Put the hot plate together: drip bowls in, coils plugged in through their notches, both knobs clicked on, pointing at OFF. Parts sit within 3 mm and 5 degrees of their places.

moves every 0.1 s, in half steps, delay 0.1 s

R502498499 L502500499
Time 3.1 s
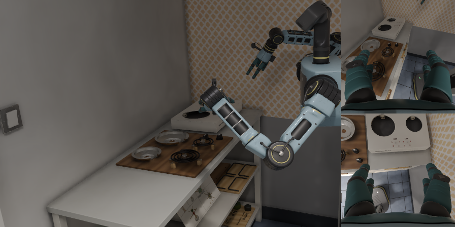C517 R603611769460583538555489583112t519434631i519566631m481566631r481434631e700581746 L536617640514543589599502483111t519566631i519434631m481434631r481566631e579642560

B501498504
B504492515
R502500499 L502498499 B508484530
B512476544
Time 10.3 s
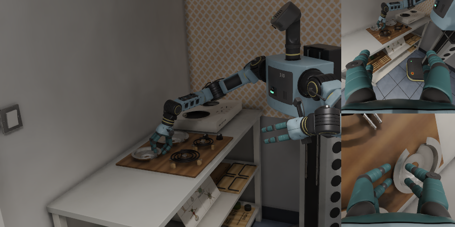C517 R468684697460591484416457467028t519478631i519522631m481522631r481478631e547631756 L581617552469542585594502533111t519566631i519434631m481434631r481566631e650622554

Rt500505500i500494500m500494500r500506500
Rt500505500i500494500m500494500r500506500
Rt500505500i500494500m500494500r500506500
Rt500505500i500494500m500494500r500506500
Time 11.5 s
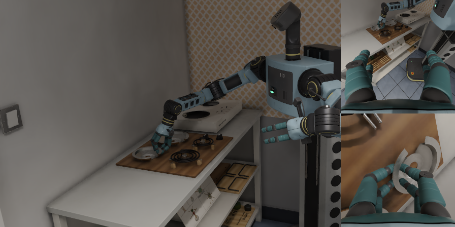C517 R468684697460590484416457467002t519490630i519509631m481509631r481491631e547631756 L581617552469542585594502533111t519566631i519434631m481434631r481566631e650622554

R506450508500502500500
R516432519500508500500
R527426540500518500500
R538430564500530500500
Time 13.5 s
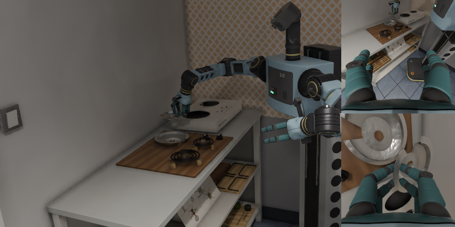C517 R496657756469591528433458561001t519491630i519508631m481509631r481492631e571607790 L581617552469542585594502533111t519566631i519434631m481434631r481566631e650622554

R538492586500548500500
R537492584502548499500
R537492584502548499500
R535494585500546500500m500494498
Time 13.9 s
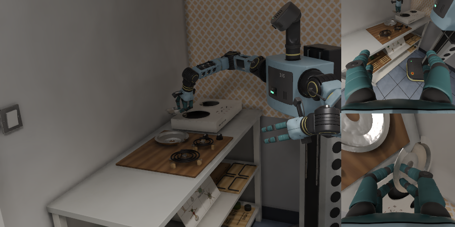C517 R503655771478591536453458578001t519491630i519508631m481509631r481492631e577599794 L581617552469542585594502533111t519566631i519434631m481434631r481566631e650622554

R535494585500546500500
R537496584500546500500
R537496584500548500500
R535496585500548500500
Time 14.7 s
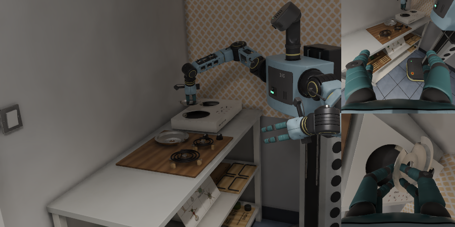C517 R515654800501591542502458591001t519491630i519508631m481509631r481492631e587587796 L581617552469542585594502533111t519566631i519434631m481434631r481566631e650622554

R535500585500546500500
R535502585500548500500
R535502585502548499500
R536502587502546499500
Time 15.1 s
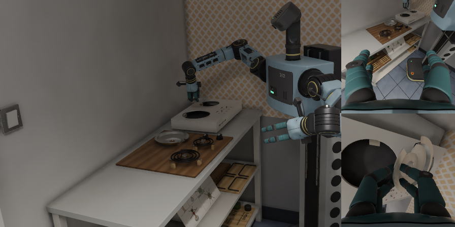C517 R521655815513591540528458587001t519491630i519508631m481509631r481492631e589585796 L581617552469542585594502533111t519566631i519434631m481434631r481566631e650622554

R538504586502546499500
R538506586502546499500
R537508584502546499500
R535510579500544500500
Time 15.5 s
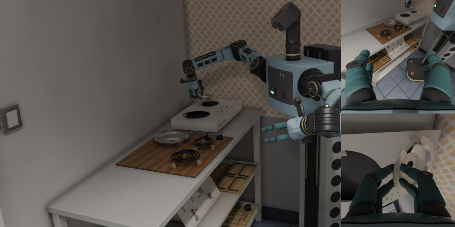C517 R528656830524591535550458575001t519491630i519508631m481509631r481492631e588586796 L581617552469542585594502533111t519566631i519434631m481434631r481566631e650622554

R529512568501536502500
R524512553503528501500
R518512536503518501500
R512510519502510499500
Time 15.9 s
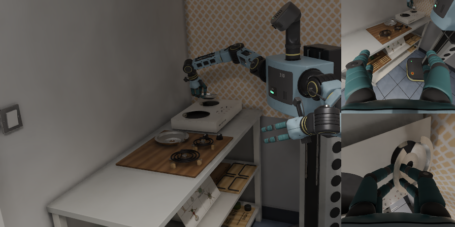C517 R533658841530591529565458563001t519491630i519508631m481509631r481492631e585590796 L581617552469543585594502533111t519566631i519434631m481434631r481566631e650622554

R507506510
hold
hold
hold
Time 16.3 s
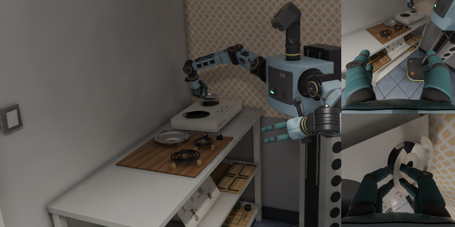C517 R534659843531591528567458561001t519491630i519508631m481509631r481492631e584592796 L581617552469543585594502533111t519566631i519434631m481434631r481566631e650622554

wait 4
R503500496
hold
hold
hold
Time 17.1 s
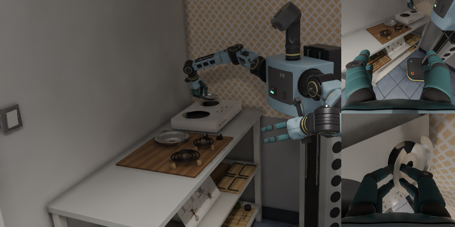C517 R534659843531591528567458561001t519491630i519508631m481509631r481492631e584591796 L581617552469543585594502533111t519566631i519434631m481434631r481566631e650622554

R501512502500504500500
R501526502500506500500
R501538502500506500500
R501540502
R502536499
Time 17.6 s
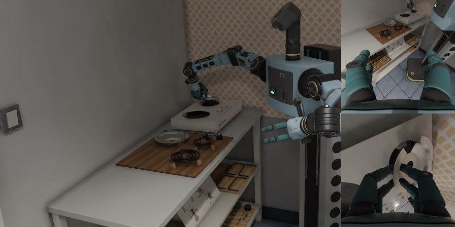C517 R534663843532591527569458559001t519491630i519508631m481509631r481492631e583594796 L581617552469543585594502533111t519566631i519434631m481434631r481566631e650622554

R502530499
R502526499
R503522501
hold
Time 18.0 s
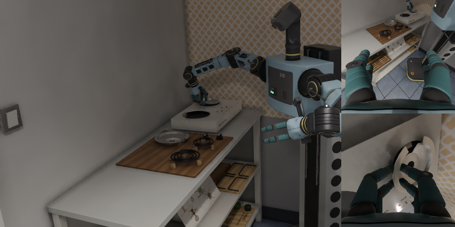C517 R534669843532591527569458559001t519491630i519508631m481509631r481492631e581596795 L581617552469543585594502533111t519566631i519434631m481434631r481566631e650622554

hold
R502500499
hold
hold
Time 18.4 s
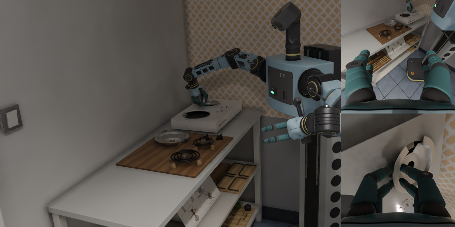C517 R534671843532591527569458559001t519491630i519508631m481509631r481492631e581597795 L581617552469543585594502533111t519566631i519434631m481434631r481566631e650622554

R502496499t500501500i500498499m500497498r500502499
R502494499t500499500i500499500m500499500r500499500
R502492499t500498500i500502500m500502500r500498500
R503492501t500496500i500504500m500504500r500496500
R503492501t500489500i500512500m500512500r500488500
R502492499t500484501i500517500m500517500r500482500
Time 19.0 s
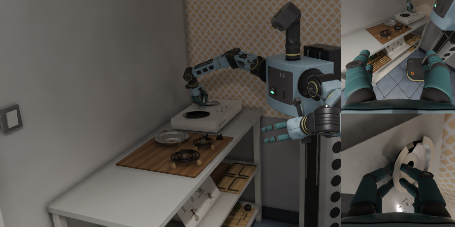C517 R534670843532591527569458559005t519489630i519510631m481511631r481490631e581596795 L581617552469543585594502533111t519566631i519434631m481434631r481566631e650622554

R502492499r500486500
R502490499
R496480496t500496500
R490466489498498501500i500501500m500501500r500499500
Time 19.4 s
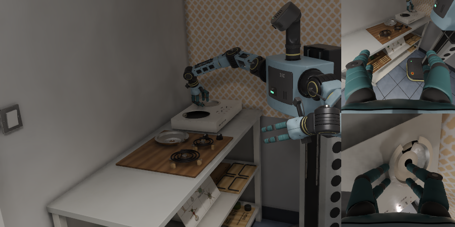C517 R534669843532591527569458559036t519474631i519526631m481526631r481474631e581596795 L581617552469543585594502533111t519566631i519434631m481434631r481566631e650622554

R484456477494484505500t500499500
R480454465488468512500t500501500
R480460459488450521500t500501500
R481472453489440528500
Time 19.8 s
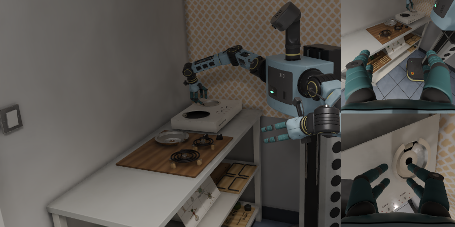C517 R531663840528592527565461566038t519472631i519527631m481527631r481473631e584592796 L581617552469543585594502533111t519566631i519434631m481434631r481566631e650622554

R483482448493434530500e574442501
R482490446496430529500
R481494447502428526500
R481496447508426521500
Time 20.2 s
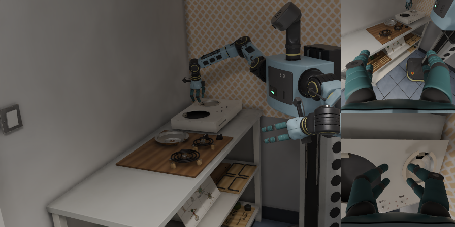C517 R526659831501596529541473587038t519473631i519527631m481527631r481473631e595581796 L581617552469543585594502533111t519566631i519434631m481434631r481566631e650622554

R480498445512426516500
R477498444516426510500
R476500443518426505500
R474502444519426497500
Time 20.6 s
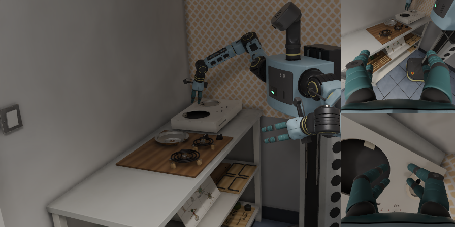C517 R522658822478593531503469595038t519473631i519527631m481527631r481473631e603576795 L581617552469543585594502533111t519566631i519434631m481434631r481566631e650622554

R474502444520428490500
R474504444520428486500
R474504444519428484500
R474504444518428482500
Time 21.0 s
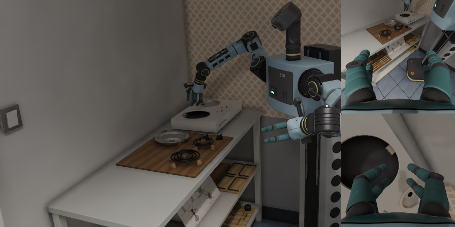C517 R517658812469590530461459582038t519473631i519527631m481527631r481473631e603576795 L581617552469543585594502533111t519566631i519434631m481434631r481566631e650622554

R474506444520428481500
R474506444521428483500
R474506444521428483500
R474508444519428484500
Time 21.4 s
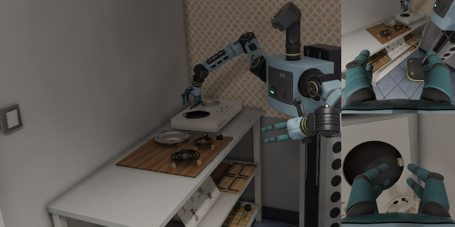C517 R512659802466590527427457552038t519473631i519527631m481527631r481473631e599577795 L581617552469543585594502533111t519566631i519434631m481434631r481566631e650622554

R475508445520430486500
R474510444520428486500
R475510445520428486500
R474510444519428484500
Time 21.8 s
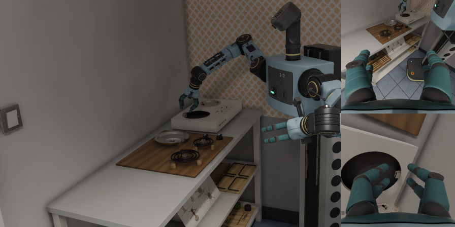C517 R507661792464591523409461511038t519473631i519527631m481527631r481473631e595579796 L581617552469543585594502533111t519566631i519434631m481434631r481566631e650622554

R475510445514428484500
R475512445509426482500
R474512448499426480500
R474514448493426481500
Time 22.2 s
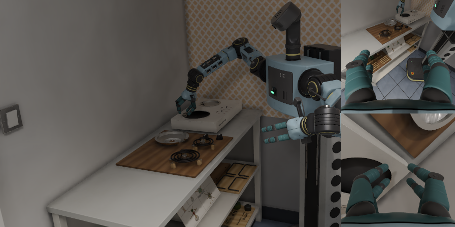C517 R503663782465592516410471467038t519473631i519527631m481527631r481473631e589584796 L581617552469543585594502533111t519566631i519434631m481434631r481566631e650622554

R473516451487428482500
R474516452481428485500
R475516454474428488500
R478518455469430491500
